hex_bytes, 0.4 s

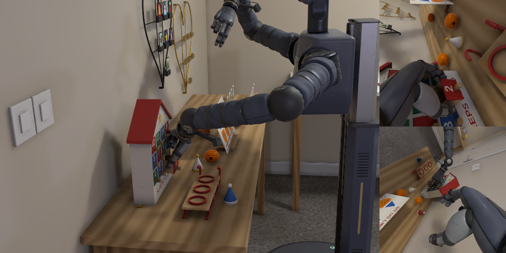R 107 235 1906, -42 91 4, -9 0 -100, 72, tips 15 3 125, 23 90 125, 6 90 126, -10 40 66, -22 39 60. L -78 572 1516, -52 85 11, -19 1 -98, 55, tips 15 -10 125, 24 -80 126, 7 -80 126, -10 -42 56, -22 -42 51. Base. Camera 667, -1 29 96, 100 4 0

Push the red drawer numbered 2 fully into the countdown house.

8008008008008008003EF80080080080080080080080080080080080080080080097F8B17277F36888093CD80081C8017FF7BE7FF8007C67F480080F8377FC81D85E800800800
